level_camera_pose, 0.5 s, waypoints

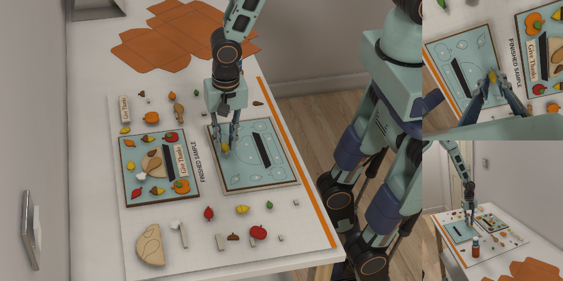R 30 962 1087, 1 100 0, -98 1 -19, 21. Base. Camera 1018, 0 66 75, 100 1 0
R508741522501600500402501481021 B500500500

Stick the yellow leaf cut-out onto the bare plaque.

R507743521501600500402501482014
